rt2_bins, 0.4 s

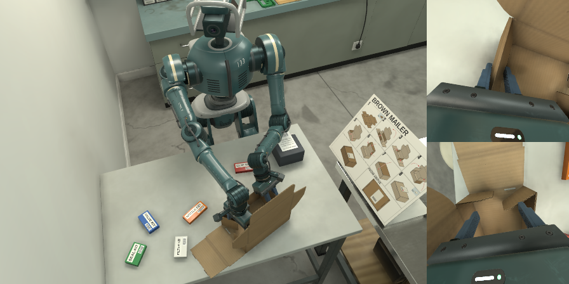R 639 -120 87, 0 -2 -100, -90 -44 0, 85. L 561 58 47, 46 21 -86, 45 -89 2, 27. Base. Camera 1217 -277 1284, -64 11 -76, 25 96 -8

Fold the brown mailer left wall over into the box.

0 128 128 128 128 128 128 56 128 136 124 126 136 125 223 128 128 128
